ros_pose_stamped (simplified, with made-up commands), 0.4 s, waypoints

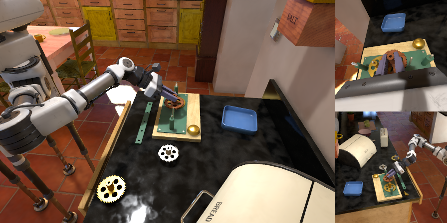R 780 164 107, 79 24 -56, 29 -96 0, 18. Base. Camera 943 -419 546, -23 72 -65, 95 31 0
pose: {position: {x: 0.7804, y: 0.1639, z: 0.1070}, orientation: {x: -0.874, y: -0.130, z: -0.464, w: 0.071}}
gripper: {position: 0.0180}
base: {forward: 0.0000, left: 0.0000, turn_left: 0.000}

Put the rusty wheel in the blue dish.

pose: {position: {x: 0.8185, y: 0.1704, z: 0.1509}, orientation: {x: -0.873, y: -0.129, z: -0.465, w: 0.072}}
gripper: {position: 0.0000}
base: {forward: 0.0000, left: 0.0001, turn_left: 0.000}
